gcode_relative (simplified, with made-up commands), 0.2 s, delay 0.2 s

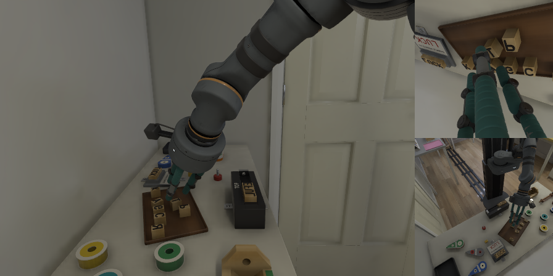R 670 -180 64, 47 -40 -79, -61 49 -62, 37. Base. Camera 459 311 320, 24 -94 -25, -97 -24 -4

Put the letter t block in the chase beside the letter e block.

G91 G1 X1.6 Y0.9 Z-1.2 A-0.1 B-0.5 C-1.7 S37.3
